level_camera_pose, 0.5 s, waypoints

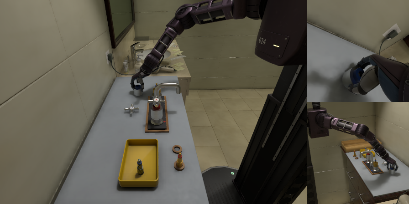R -102 449 843, 0 100 0, -81 0 59, 44, tips 13 12 104, 20 68 105, 5 69 105, -8 33 52, -17 33 47. Base. Camera 1321, -2 54 84, 100 3 0
R475612461500600500419500559044t500500500i500500500m500500500r500500500l500500500 B500500500

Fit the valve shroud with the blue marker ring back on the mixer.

R485592451500600500419500559029t500512499i499494499m500494499r500500498l500500498
